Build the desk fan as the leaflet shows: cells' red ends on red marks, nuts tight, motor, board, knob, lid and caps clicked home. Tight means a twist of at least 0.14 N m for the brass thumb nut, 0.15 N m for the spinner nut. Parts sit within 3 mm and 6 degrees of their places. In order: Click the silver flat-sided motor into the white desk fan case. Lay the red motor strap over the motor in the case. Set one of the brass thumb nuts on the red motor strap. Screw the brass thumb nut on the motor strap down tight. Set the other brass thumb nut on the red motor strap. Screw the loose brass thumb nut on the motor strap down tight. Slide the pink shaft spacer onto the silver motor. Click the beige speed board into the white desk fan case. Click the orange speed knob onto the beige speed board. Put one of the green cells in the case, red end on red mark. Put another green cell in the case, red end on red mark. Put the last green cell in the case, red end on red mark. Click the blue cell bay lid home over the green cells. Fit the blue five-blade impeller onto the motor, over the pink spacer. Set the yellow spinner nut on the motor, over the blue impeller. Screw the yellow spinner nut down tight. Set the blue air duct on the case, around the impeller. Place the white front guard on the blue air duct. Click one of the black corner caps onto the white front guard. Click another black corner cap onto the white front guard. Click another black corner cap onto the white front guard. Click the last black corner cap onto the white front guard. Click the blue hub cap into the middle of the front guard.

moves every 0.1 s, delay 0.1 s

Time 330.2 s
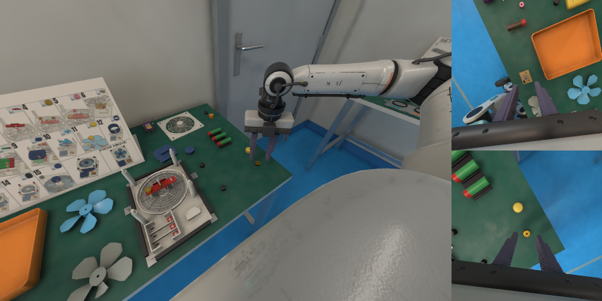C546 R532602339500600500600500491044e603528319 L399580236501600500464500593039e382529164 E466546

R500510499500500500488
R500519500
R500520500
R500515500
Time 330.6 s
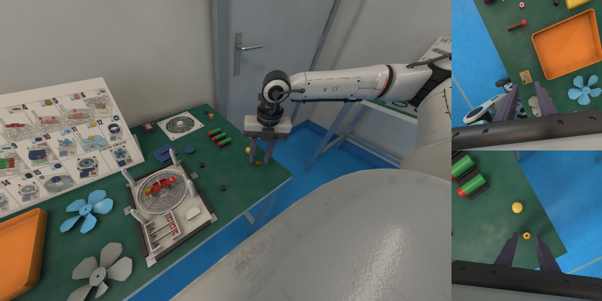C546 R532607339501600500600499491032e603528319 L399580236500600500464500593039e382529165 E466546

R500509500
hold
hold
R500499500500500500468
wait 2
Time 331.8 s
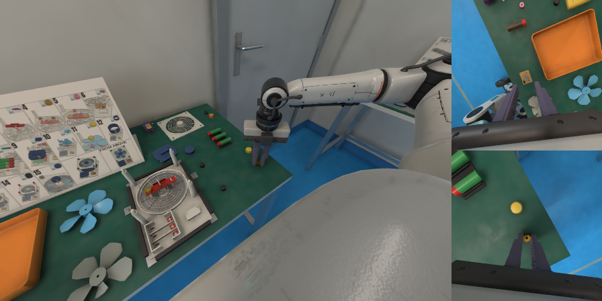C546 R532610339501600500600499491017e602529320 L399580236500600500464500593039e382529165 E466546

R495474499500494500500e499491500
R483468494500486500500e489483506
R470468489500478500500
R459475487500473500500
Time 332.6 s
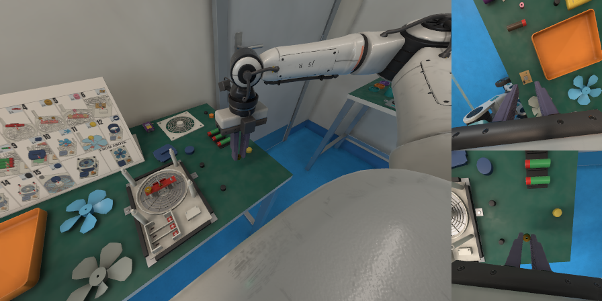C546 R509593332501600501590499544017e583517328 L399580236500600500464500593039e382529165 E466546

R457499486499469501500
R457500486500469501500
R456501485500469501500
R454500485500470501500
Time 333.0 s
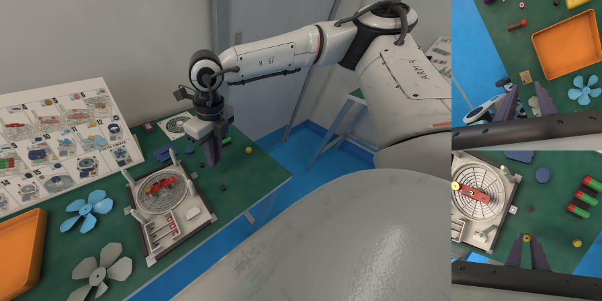C546 R490593326501600500559499581017e563514333 L399580236500600500464500593039e382529165 E466546

R452500485500470501500e451498498
R452501485501472501500
R454502485501477501500
R466506489500485501500
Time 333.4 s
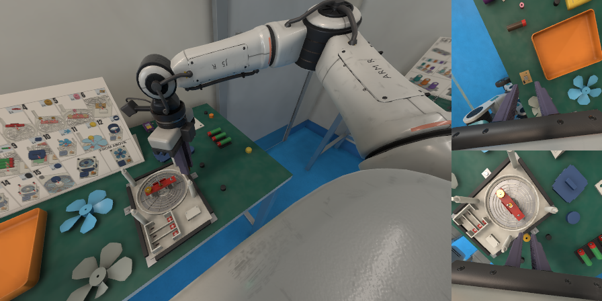C546 R469593319501600500518500598017e542514332 L399580236500600500464500593039e382529165 E466546

R479509493500492501500
R490507497500497501500
R497502500
hold
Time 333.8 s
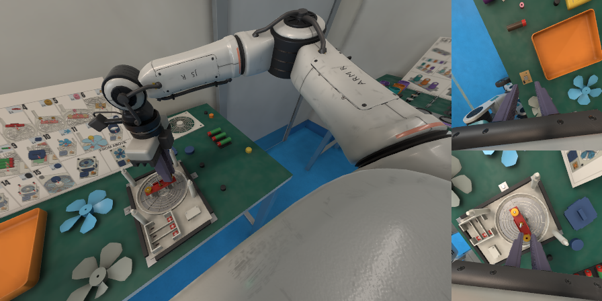C546 R459596315500600500502500600017e531517330 L399580236500600500464500593039e382529165 E466546

hold
hold
R501501500
R501502501
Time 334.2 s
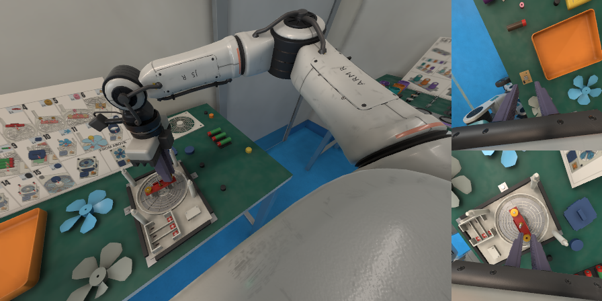C546 R459596315500600500502500600017e531517330 L399580236500600500464500593039e382529165 E466546

R501504501
R500504501
R500504500
R500504500
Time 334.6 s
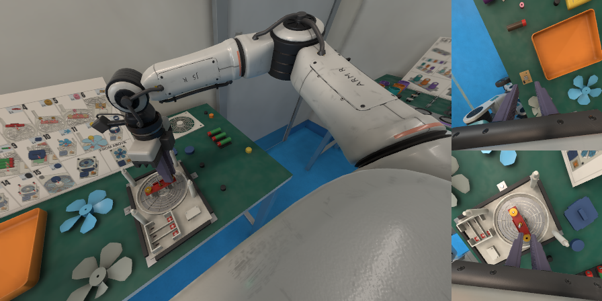C546 R459598316500600500502500600017e532518331 L399580236500600500464500593039e382529165 E466546

R500504500
R500503500
hold
R500501500
hold
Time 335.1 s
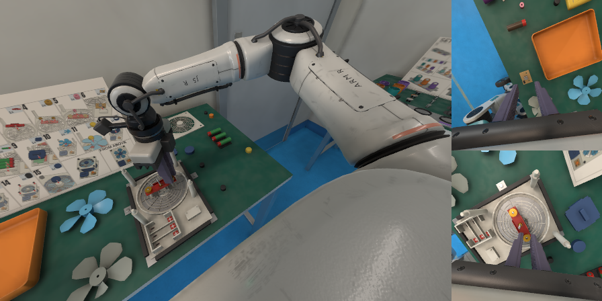C546 R459599316500600500502500600017e531518331 L399580236500600500464500593039e382529165 E466546

hold
R500501500500524500500
R500501500500549500500e498492497
R500500500500558500500
R500501500500558500500
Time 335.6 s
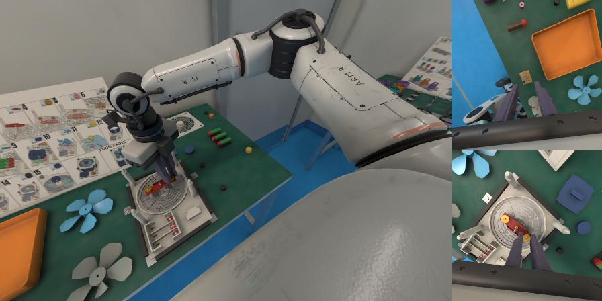C546 R459599316500600500548500588017e531517330 L399580236500600500464500593039e382529165 E466546

R500500500500558500500 L500500500
R500500500500558500500e498489496
R500500500500558500500
R500501500500558500500
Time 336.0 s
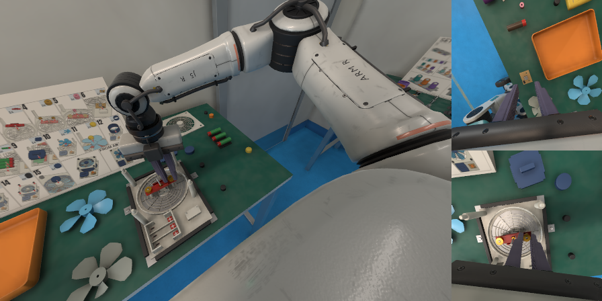C546 R459599316500600500598500519017e530513329 L399580236500600500464500593039e382529165 E466546

R500501500500558500500e498489495
R500501500500558500500
R500501500500558500500
R500501500500558500500
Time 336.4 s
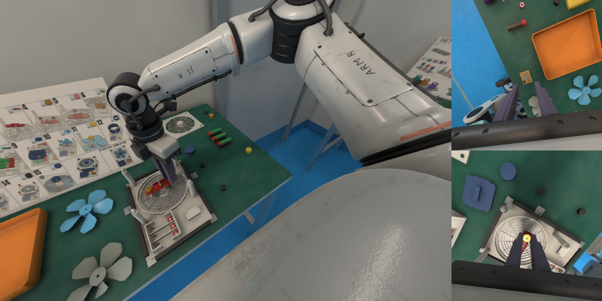C546 R459599316500600500577500437017e529509327 L399580236500600500464500593039e382529165 E466546

R500501500500559500500e496486492
R500501500500558500500
R500501500500558500500
R500501500500558500500
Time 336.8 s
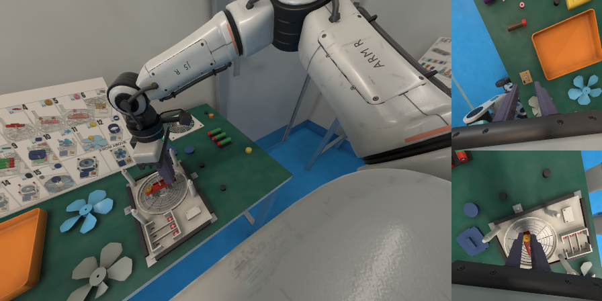C546 R459599316500600500500500400017e528503324 L399580236500600500464500593039e382529165 E466546

R500501500500558500500e494485489
R500501500500558500500
R500501500500558500500e497493494
R501501500500558500500e500500499
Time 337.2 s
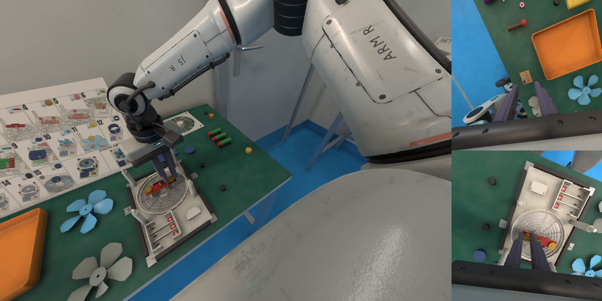C546 R459599316500600500423500437017e526497320 L399581236500600500464500593039e382529165 E466546

R500501500500558500500e499500500
R500501500500558500500e499501500
R500501500500558500500e501502502
R500501500500558500500
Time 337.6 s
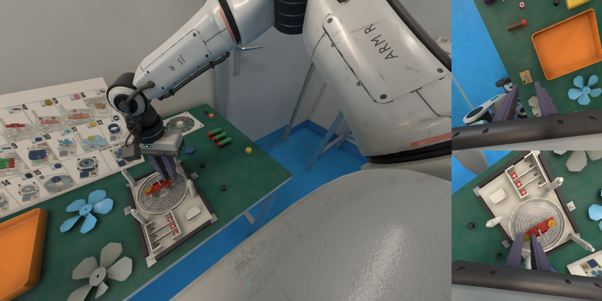C546 R459599316500600501402500519017e525497319 L399580236500600500464500593039e382529165 E466546

R500501500500558500500
R500501500500554500500
R500501500500534500500
R500501500500512500500
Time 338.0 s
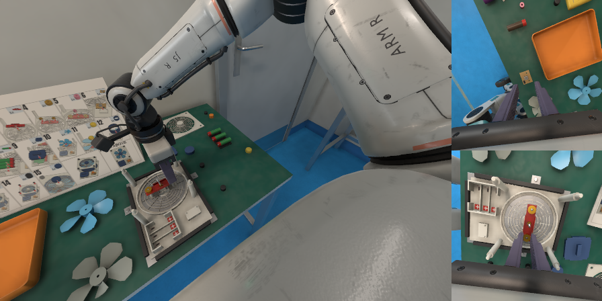C546 R459599316500600500446500584017e524494316 L399581236500600500464500593039e382529165 E466546

hold
hold
R500501500500499500511
hold
hold
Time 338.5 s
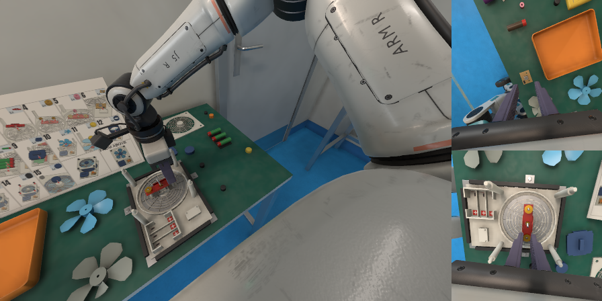C546 R459599316500600500451500587017e523493315 L399580236500600500464500593039e382529165 E466546

hold
hold
hold
R500499500500487500500
R500498500500465500500
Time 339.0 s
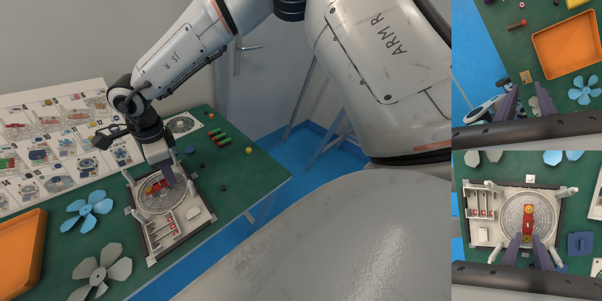C546 R459600316500600500450500587028e523493315 L399580236500600500464500593039e382529165 E466546

R500498500500449500500
R500499500500444500500
R499500500500444500500
R499500500500444500500
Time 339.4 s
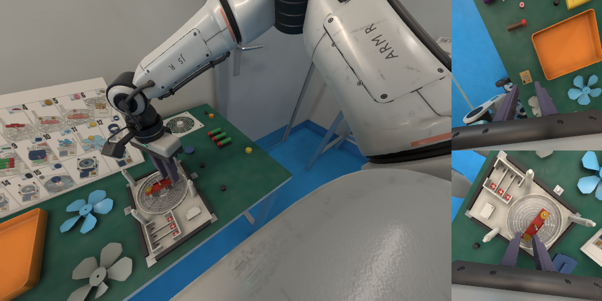C546 R459599316500600500407500537028e526498320 L399580236500600500464500593039e382529165 E466546

R500500500500443500500
R500500500500443500500
R500501499500444500500
R500501500500444500500
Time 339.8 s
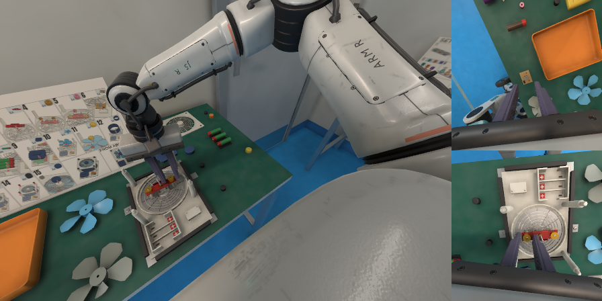C546 R459599316500600500412500453028e528504325 L399580236500600500464500593039e382529165 E466546

R500500500500444500500
R500500500500444500500e503509505
R500500500500444500500
R500500500500444500500
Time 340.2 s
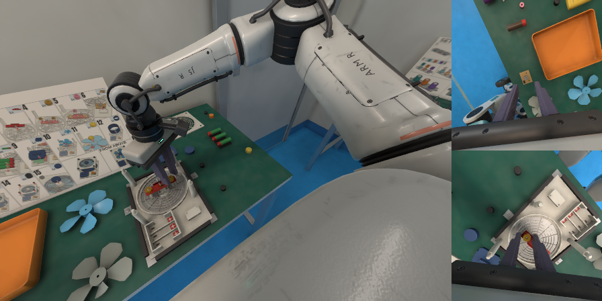C546 R459599316500600500477500403028e530510327 L399580236500600500464500593039e382529165 E466546

R500500500500443500500
R500500500500443500500e501508503
R500500500500444500500
R500500500500444500500
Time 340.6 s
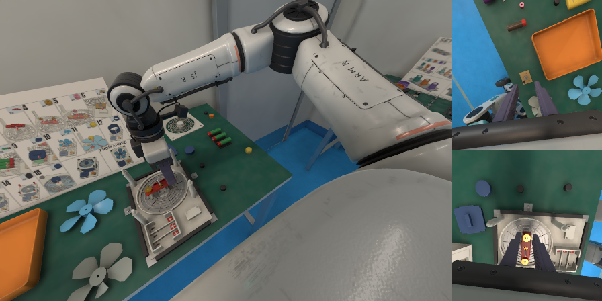C546 R459599316500600500559500419028e531514329 L399581236500600500464500593039e382529165 E466546

R500501500500444499500
R500500500500444499500e499505501
R500500500500443500500
R500500500500443500500
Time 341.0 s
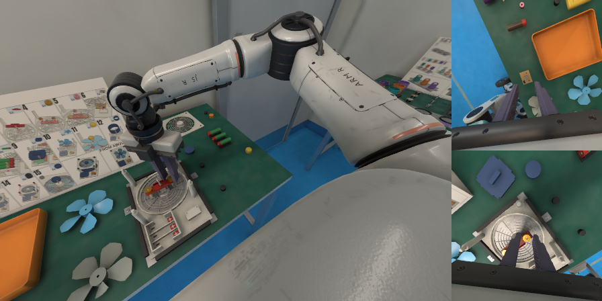C546 R459599316500600500600500491028e531517330 L399581236500600500464500593039e382529165 E466546

R500501500500444500500
R500501500500444500500
R500501499500444500500e500504501
R500500500500444500500
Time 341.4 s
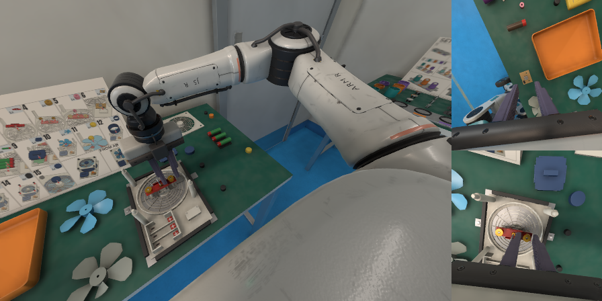C546 R459599316500600500572500569028e532521332 L399580236500600500464500593039e382529165 E466546

R500500500500456500472
R500500500500479500500
R500500500
hold
